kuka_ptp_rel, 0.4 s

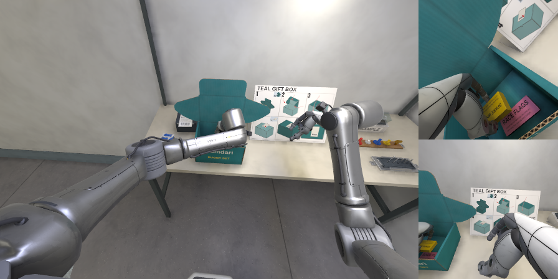R joints 26 24 2 113 34 -95 47, 659 -283 1065, 3 50 -86, 96 -25 -11, 32, tips 13 18 134, 16 84 135, 7 47 80, -11 43 71. L joints 60 10 -66 64 24 -83 61, 732 3 908, -12 29 -95, -99 -2 12, 26, tips 13 -19 134, 18 -74 135, 7 -49 68, -11 -47 60. Torso joints 838. Base. Head 5 46. Camera 137 5 1538, 69 6 -72, 9 -100 0

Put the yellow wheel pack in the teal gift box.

L: PTP_REL {A1 0.09, A2 -3.46, A3 0.46, A4 -8.37, A5 5.27, A6 2.08, A7 -4.69}
L: GRIP(11.1)
